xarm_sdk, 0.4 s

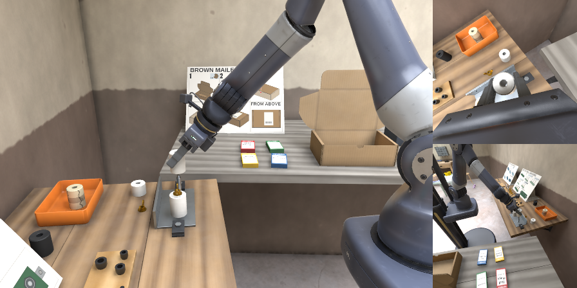R 494 -351 919, 62 -21 -76, -34 -94 -1, 39. Base. Camera 482 437 1253, -11 -93 -35, -99 13 -1
arm.set_servo_cartesian([493.6, -350.6, 918.6, -179.0, -40.6, -20.3])
arm.set_gripper_position(302)
base.move(0.0, 0.0, 0.0)

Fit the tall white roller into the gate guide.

arm.set_servo_cartesian([494.0, -349.9, 912.4, -179.0, -40.5, -20.7])
arm.set_gripper_position(228)
